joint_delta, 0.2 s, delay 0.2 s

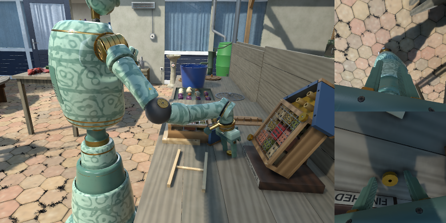R joints 18 51 -13 80 76 -87 -147, 459 -509 19, 23 -3 -97, 12 99 0, 53. L joints 25 63 -24 128 116 -130 -54, 343 330 162, 0 -1 -100, 54 -84 1, 29. Torso joints 384. Base. Camera -208 -1124 514, 47 82 -34, 87 -49 1

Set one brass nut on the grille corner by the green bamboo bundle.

R501519504525525475523447 B500500500
